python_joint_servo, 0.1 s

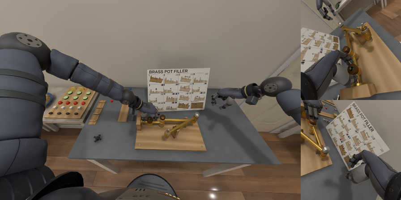R joints 55 65 -49 101 88 -65 -16, 540 -300 182, 0 0 -100, 71 70 0, 22, tips 15 29 124, 23 66 126, 7 65 125, -10 40 66, -22 39 60. L joints 113 30 -143 114 88 -8 8, 450 68 86, 0 0 -100, -32 95 0, 43, tips 16 -18 124, 24 -76 125, 6 -76 125, -10 -42 57, -22 -41 52. Torso joints 759. Base. Camera 129 13 610, 67 11 -74, 16 -99 0
right.servo_j([0.965, 1.142, -0.864, 1.768, 1.534, -1.133, -0.286])
right.gripper.move(0.022)
right.move_thumb(0.015, 0.029, 0.124)
right.move_index(0.023, 0.066, 0.126)
right.move_middle(0.007, 0.065, 0.125)
right.move_ring(-0.010, 0.040, 0.066)
right.move_little(-0.022, 0.039, 0.060)
left.servo_j([1.967, 0.520, -2.495, 1.989, 1.535, -0.145, 0.138])
left.gripper.move(0.043)
left.move_thumb(0.016, -0.018, 0.124)
left.move_index(0.024, -0.076, 0.125)
left.move_middle(0.006, -0.076, 0.125)
left.move_ring(-0.010, -0.042, 0.057)
left.move_little(-0.022, -0.041, 0.052)
torso.move(0.759)
base.move(0.000, 0.000, 0.000)

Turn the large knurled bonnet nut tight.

right.move_thumb(0.015, 0.028, 0.124)
right.move_middle(0.007, 0.066, 0.125)
left.servo_j([1.967, 0.520, -2.495, 1.988, 1.538, -0.146, 0.135])
left.gripper.move(0.045)
left.move_thumb(0.016, -0.017, 0.124)
left.move_index(0.024, -0.077, 0.125)
left.move_middle(0.007, -0.076, 0.125)
left.move_ring(-0.010, -0.040, 0.062)
left.move_little(-0.021, -0.040, 0.057)
